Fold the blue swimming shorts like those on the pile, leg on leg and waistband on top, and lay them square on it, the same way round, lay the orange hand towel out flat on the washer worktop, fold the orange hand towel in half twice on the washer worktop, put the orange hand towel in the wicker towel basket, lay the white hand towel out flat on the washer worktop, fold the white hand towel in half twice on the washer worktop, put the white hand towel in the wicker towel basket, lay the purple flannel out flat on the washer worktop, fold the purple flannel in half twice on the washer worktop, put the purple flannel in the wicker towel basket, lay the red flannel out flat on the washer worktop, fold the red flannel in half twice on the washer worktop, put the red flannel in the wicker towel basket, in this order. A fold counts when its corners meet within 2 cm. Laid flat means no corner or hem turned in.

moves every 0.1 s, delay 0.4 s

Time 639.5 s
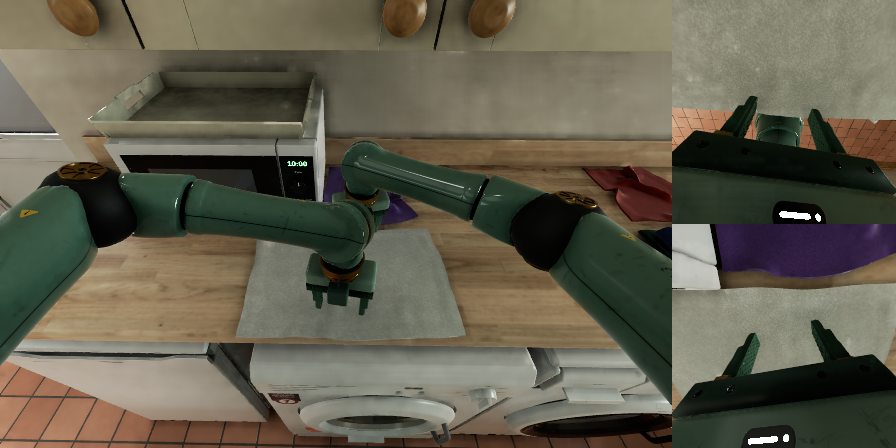C546 R507621365500598518598496518073e558558306 L499624314500600500599500489072e430550306 E500546

R492514506501504501500 L503512497500496500500
R495511504501503500500 L502509498500497500500
R498506502 L501505499
hold
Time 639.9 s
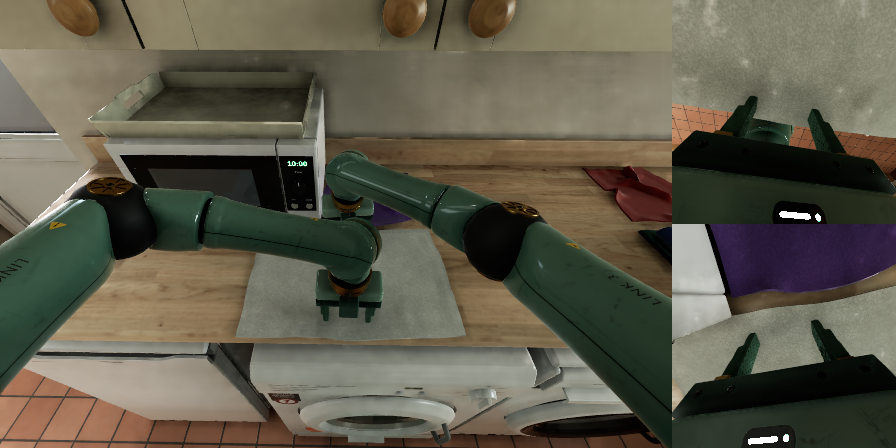C546 R501629371500598519600499505073e544560303 L502631313500600500600500500072e433554305 E500546

R499500500500500500497
hold
hold
hold
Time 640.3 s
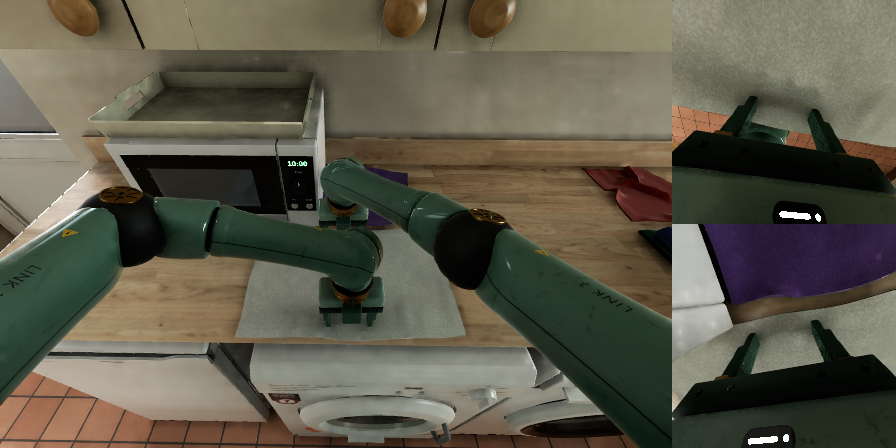C546 R500632372500598520600499503073e537561302 L502634312500600500600500503072e434556304 E500546

hold
L500500500
R501501499501500500503 L500501500
R501502499 L500502499
R500502500500500500497 L500503499
hold
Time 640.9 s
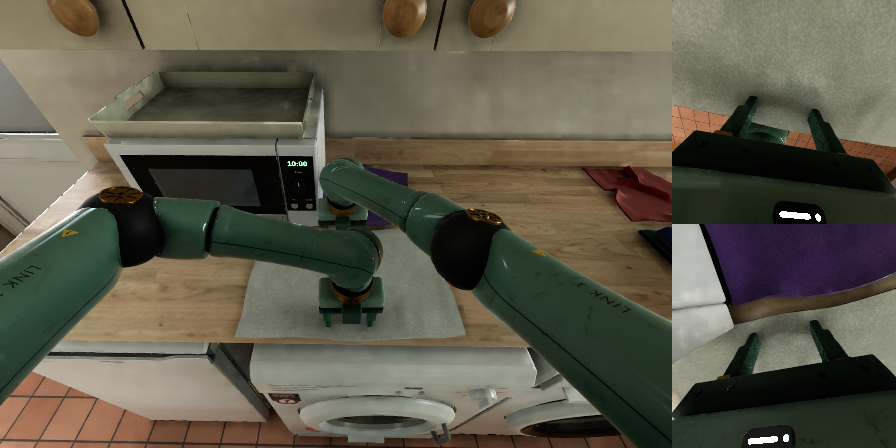C546 R500632372500598520600499503070e536561302 L502634312500600500600500503072e434556305 E500546

hold
R501502500500500500492 L500503499500500500490
L500503499500500500490
L500502500
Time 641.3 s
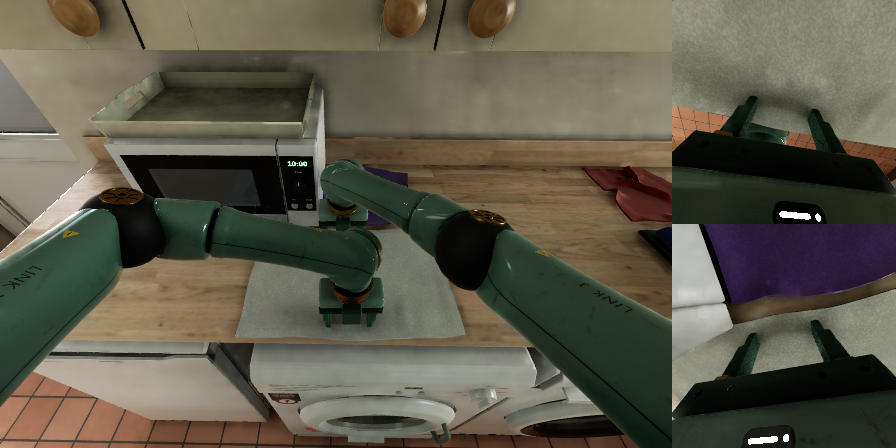C546 R500633372500598520600500503070e537561302 L502634313500600500600500503072e434556305 E500546

hold
R501502500500500500492 L500502499500500500492
hold
hold
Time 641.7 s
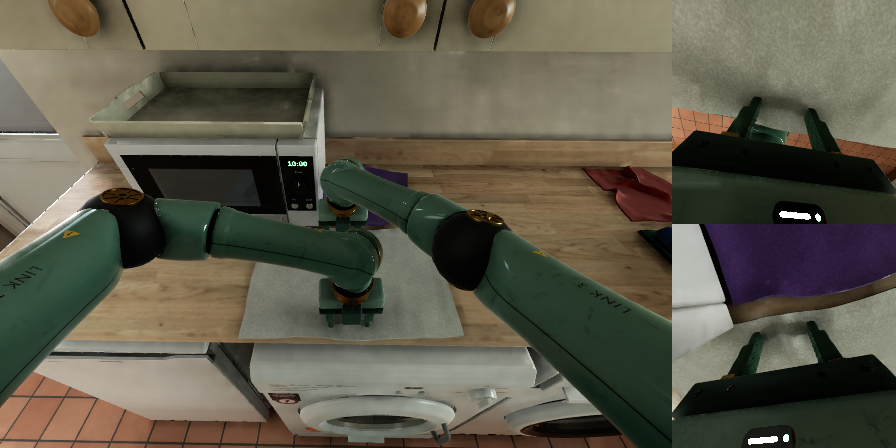C546 R500633372500598520600500503062e537561302 L502634313500600501600500503062e434556305 E500546

L500503500
R500503500500500500490 L500503500499500500490
R500503500500500500490 L500502500499500500490
R500502499
hold
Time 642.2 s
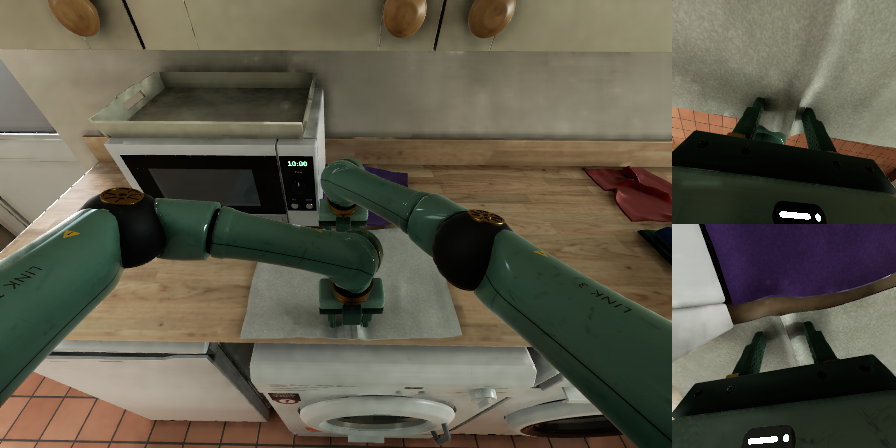C546 R500633372500598520600500503054e537561302 L502634313500600501600500503054e435556305 E500546

R500502500500500500493 L500503499500500500493
hold
R500503499 L500502500
hold
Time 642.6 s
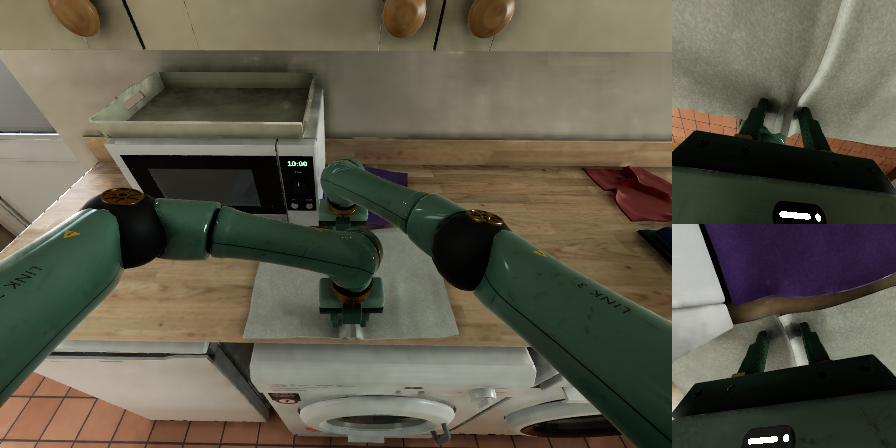C546 R500633372500598520600500502045e537561302 L502634313500600500600500503045e435556305 E500546

R500502500500500500490 L500502500500500500490
R500502500499500500490 L499503499500500500490
hold
hold
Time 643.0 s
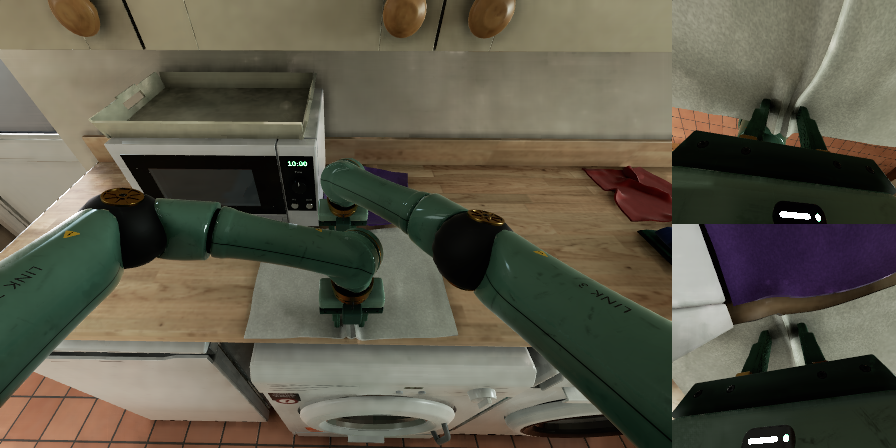C546 R500633372500598520600500502038e537561302 L503634313500600500600500503038e435556305 E500546

R500502499500500500492 L500502500500500500492
hold
R501503500 L500503500
hold
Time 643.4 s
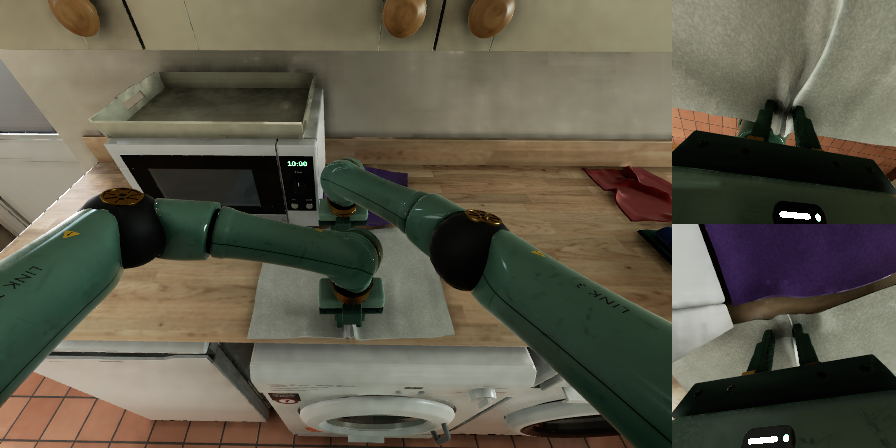C546 R500633372499598520600500502028e536561302 L502634313500600500600500503028e434556305 E500546

R501502500500500499490 L500502500500500500492
R500502500500500499490
L499503500
hold
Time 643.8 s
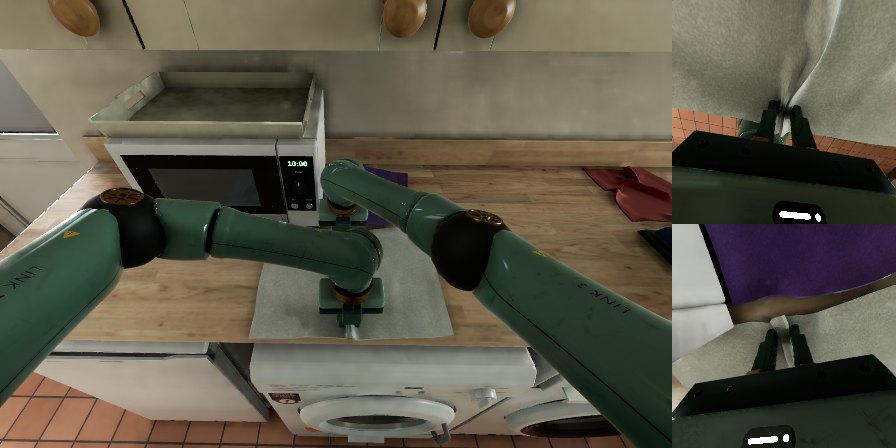C546 R500633372499598520600500502021e536561302 L503634313500600500600500503020e435556305 E500546

R501503500500499500493 L500502500500500500494
R501503499500499500493 L500503500500500500494
R501502499500500500495
R501503500500500500495
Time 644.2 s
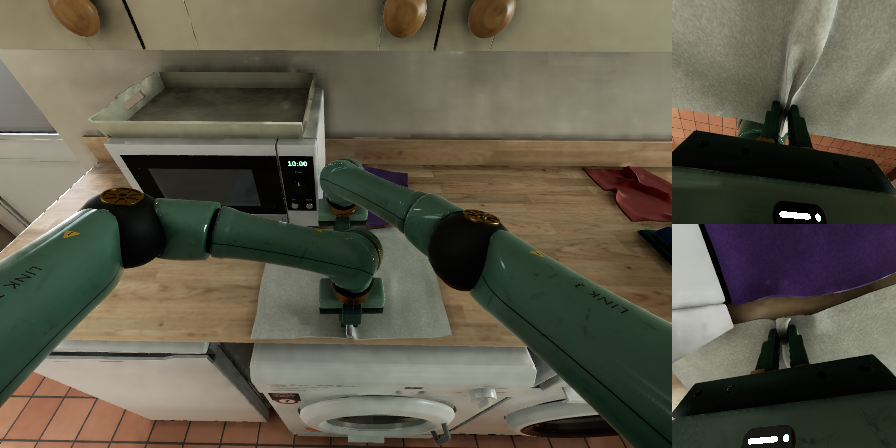C546 R500633372500598520600499502014e535561302 L502634313500600501600500503013e434556305 E500546

R500503500500500500495
L499502500
hold
L500503500
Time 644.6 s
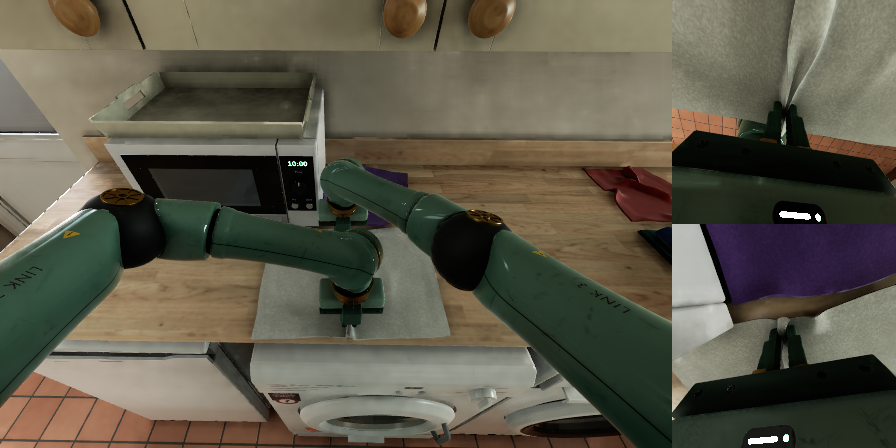C546 R500633372500598520600500503010e537561302 L503634313500600501600500503008e434556305 E500546

R501502500
hold
hold
hold
hold
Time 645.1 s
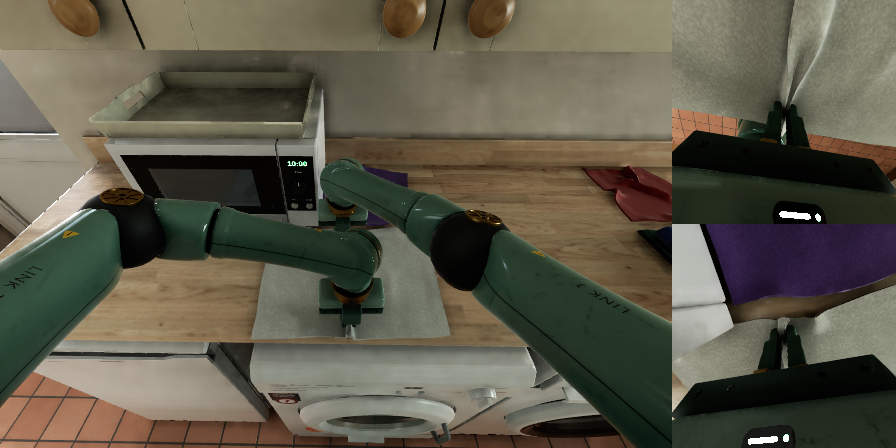C546 R500633372500598520600500503010e536561302 L503634313500600501600500503008e434556305 E500546

hold
R501503500 L500502500
hold
hold
L500503500
hold
R501502500
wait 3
R500503500 L500502500
hold
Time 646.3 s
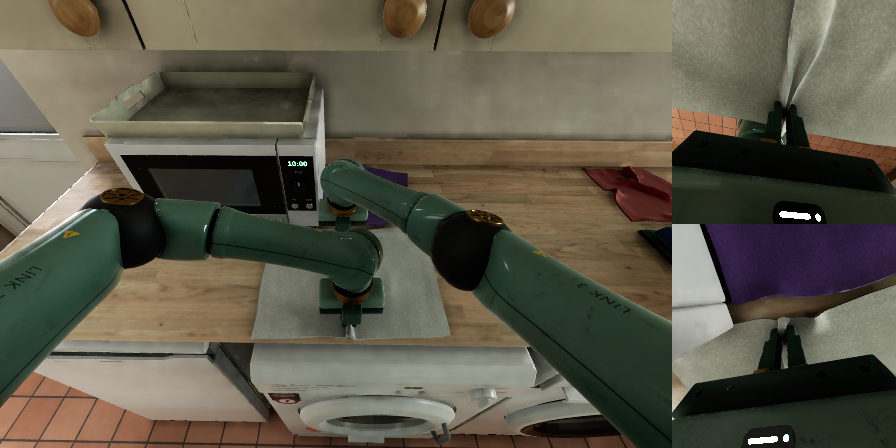C546 R500633372500598520600500503010e537561302 L503634313500600501600500503008e435556305 E500546

hold
R501502500 L500503500
hold
hold
hold
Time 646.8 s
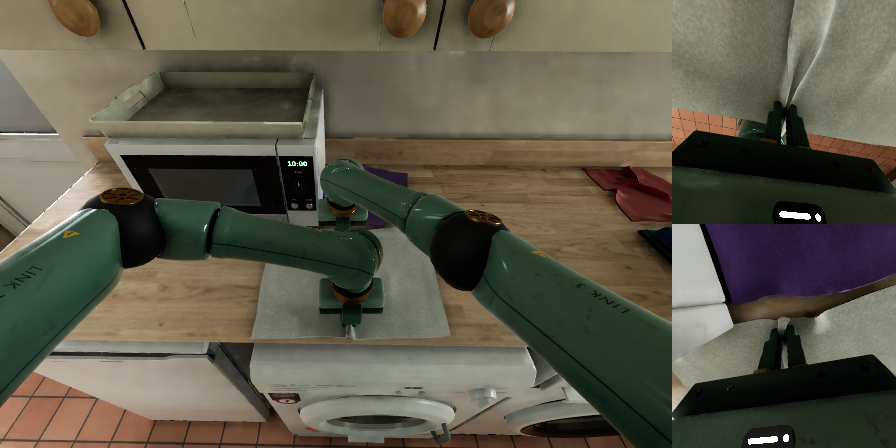C546 R500633372500598520600500503010e536561302 L502634313500600501600500503008e434556305 E500546

R501503500
L500502500
hold
hold
L500503500
hold
R501502500
hold
hold
R500503500
L500502500
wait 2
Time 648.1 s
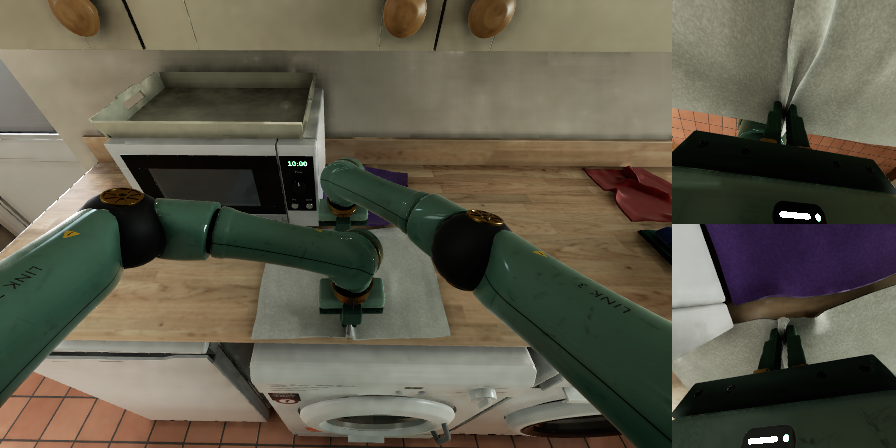C546 R500633372500598520600500503010e537561302 L503634313500600501600500503008e435556305 E500546

R501502499 L500503499
hold
hold
hold
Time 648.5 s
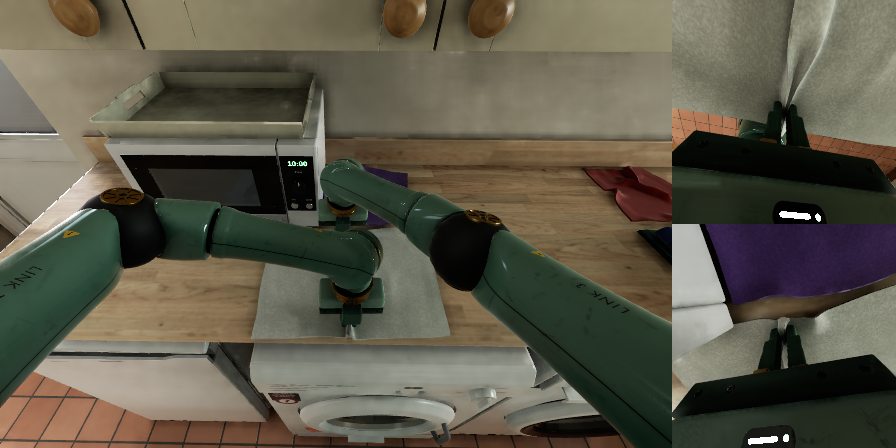C546 R500633372500598520600500503010e536561302 L502634313500600501600500503008e434556305 E500546

R500503500
L500502500
L500502500499500500500
R501502500 L500503500
